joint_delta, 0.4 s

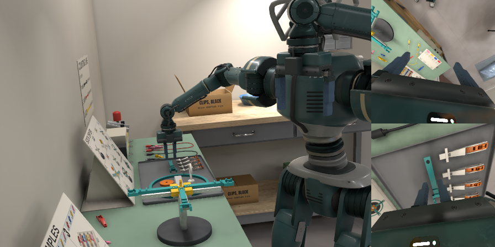R joints 89 116 -118 82 -85 61 87, 138 -684 889, 0 0 -100, -85 52 0, 25. L joints 131 46 -104 93 -61 105 -133, 433 238 1272, 0 0 -100, 0 100 0, 110. Torso joints 471. Base. Camera 1218 805 1476, -60 -76 -23, -77 63 -7

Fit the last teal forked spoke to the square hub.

R512471445465525464481500 L500501500501500500500500 B500500500
